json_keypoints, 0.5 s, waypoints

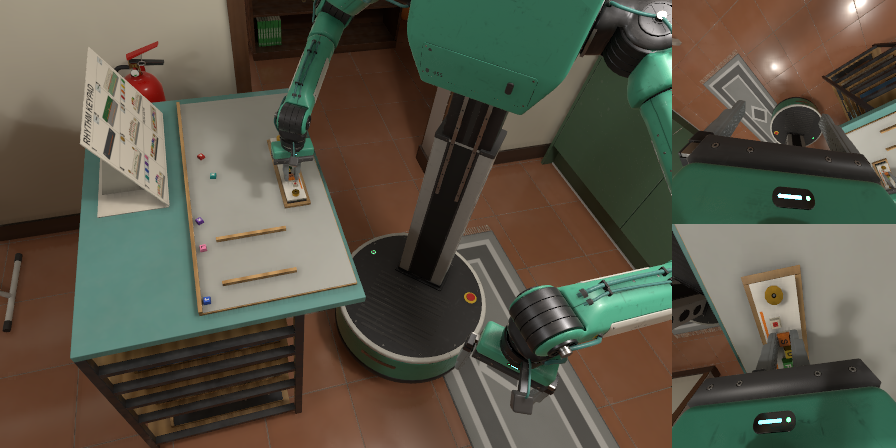R 205 -421 51, 2 -3 -100, 69 -72 4, 19. L 630 245 303, 0 1 -100, 0 -100 -1, 110. Base. Camera 1039 115 1063, -57 -26 -78, -48 87 6
{"right": {"points": [202.3, -417.6, 171.1, 191.5, -407.2, 50.5, 218.5, -435.2, 51.9]}, "left": {"points": [629.9, 244.7, 423.4, 629.6, 180.3, 303.0, 629.8, 310.3, 303.7]}, "base": [0.0, 0.0, 0.000]}

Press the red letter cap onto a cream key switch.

{"right": {"points": [202.7, -420.5, 182.4, 189.8, -407.8, 61.6, 221.2, -440.5, 63.3]}, "left": {"points": [629.4, 244.7, 423.3, 629.1, 180.3, 303.0, 629.3, 310.3, 303.6]}, "base": [-0.1, -0.1, -0.001]}
